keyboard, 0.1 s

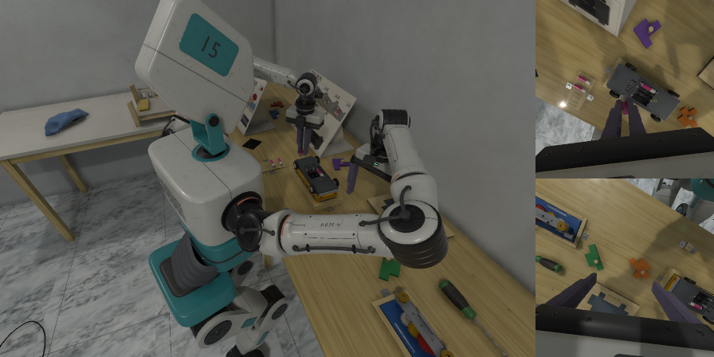R 274 572 555, 0 100 0, -61 0 79, 128. L 110 591 859, -1 100 0, 85 0 -53, 13. Base. Camera 1506, -3 65 76, 100 5 0

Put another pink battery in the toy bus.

L> d13 f12 s8 q11 x13
